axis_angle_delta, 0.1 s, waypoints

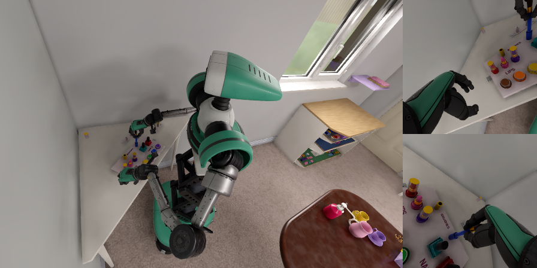R 367 -244 114, 7 -10 -99, 100 -1 8, 1, tips 15 38 124, 23 53 125, 5 55 125, -10 42 56, -22 42 51. L 375 74 122, 0 0 -100, -90 43 0, 38, tips 15 -21 125, 24 -73 126, 6 -73 126, -10 -40 66, -21 -39 60. Base. Camera 292 571 1019, -28 -66 -70, -96 16 23

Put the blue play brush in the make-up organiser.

right position: 0.0 0.0 -0.6; gripper: 0.0; thumb: 0.2 1.9 -0.7; index: -0.2 -1.0 -0.4; middle: 0.1 -0.9 -0.4; ring: 0.0 0.0 0.0; little: 0.0 0.0 0.0
left gripper: 3.8; thumb: 0.0 0.0 0.0; index: 0.0 0.0 0.0; middle: 0.0 0.0 0.0; ring: 0.0 0.0 0.0; little: 0.0 -0.1 -0.1
base: 0.0 0.0 0.0
